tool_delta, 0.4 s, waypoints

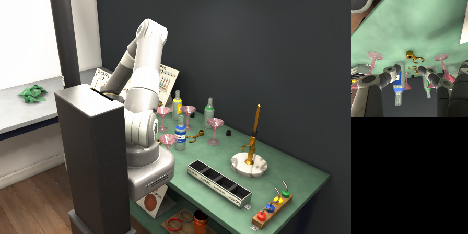R -117 783 1332, 63 76 15, -16 -6 98, 43, tips 0 -34 176, 30 125 157, 0 32 178, -30 123 159. Base. Camera 879, 1 47 88, 100 -3 0

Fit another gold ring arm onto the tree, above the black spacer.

R509499560498501498499t500501500i500500500m500500500r500503498 B500500500
